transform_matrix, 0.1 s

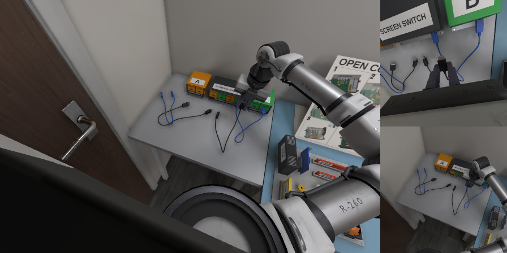R 726 5 94, 1 13 -99, -2 -99 -13, 19. Camera 238 27 574, 54 22 -81, 37 -93 0
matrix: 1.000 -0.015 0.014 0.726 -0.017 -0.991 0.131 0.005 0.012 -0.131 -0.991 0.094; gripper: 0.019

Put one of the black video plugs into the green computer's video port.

matrix: 1.000 -0.015 0.017 0.754 -0.017 -0.985 0.169 -0.034 0.014 -0.170 -0.985 0.090; gripper: 0.010
